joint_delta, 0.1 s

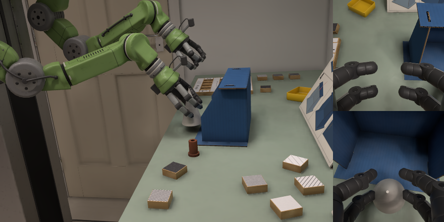R joints -30 -34 66 73 7 -80 137, 527 -17 77, 64 7 -76, 11 -99 0, 30, tips 18 -23 147, 18 23 146, -18 27 147, -18 -27 147. L joints -3 -45 74 88 27 -90 116, 533 176 168, 67 -4 -74, -6 -100 0, 29, tips 18 23 131, 18 -22 130, -18 -22 131, -18 22 131. Torso joints 706. Base. Camera 673 -981 397, -22 92 -32, 97 20 -9

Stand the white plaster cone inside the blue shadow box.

R500510487496482525498501t500500500i500500500m500461483r500539483 L500501500499500500500501i500500500m500500499r500500500 B500500500
